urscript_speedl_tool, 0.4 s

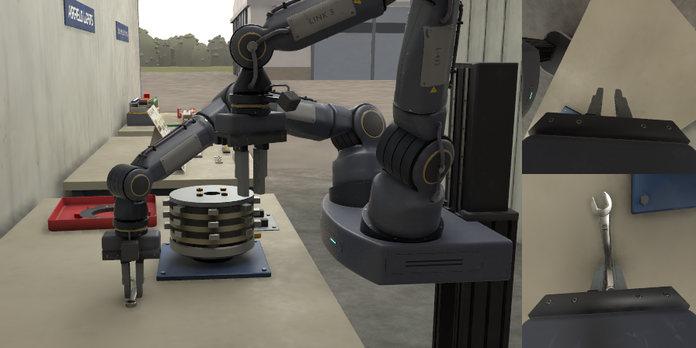R -257 456 1193, 0 100 0, 100 0 10, 12. L -16 202 988, 0 100 0, -80 0 -60, 21. Base. Camera 1289, 0 18 98, 100 0 0

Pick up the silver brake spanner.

speedl(in_tool([0.000, 0.000, -0.156, 0.00, 0.00, 0.00]), a=5) # right
rq_move(254) # right
speedl(in_tool([0.000, 0.000, 0.000, 0.00, 0.00, 0.00]), a=5) # left
rq_move(206) # left
set_base([0.000, 0.000, 0.000])
